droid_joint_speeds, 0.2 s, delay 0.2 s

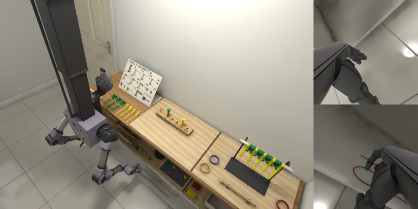R joints -40 11 100 12 -24 5, 206 -322 177, -1 8 -100, 100 -4 -1, 34, tips 16 13 112, 24 80 113, 5 43 75, -11 40 67, -27 37 59. L joints -55 4 113 0 -44 0, 44 295 201, -39 6 -92, -92 4 39, 96, tips 15 12 123, 26 -105 124, 5 -106 125, -16 -106 122, -40 -102 103. Torso joints 9. Base. Camera -446 -991 2012, 58 43 -69, 65 -76 7

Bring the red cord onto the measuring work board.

[0.58, 0.04, -0.53, 0.30, -0.06, -0.35, 0.78, 0.000, 0.021, 0.001, -0.001, -0.022, 0.001, 0.000, 0.000, 0.000, 0.000, 0.000, 0.000, 0.000, 0.000, 0.000, 0.00, 0.00, 0.00, 0.00, 0.00, 0.00, 0.00, 0.000, 0.000, 0.000, 0.000, 0.000, 0.000, 0.000, 0.000, 0.000, 0.000, 0.000, 0.000, 0.000, 0.000, 0.000, 0.000, 0.000, 0.000, 0.00]
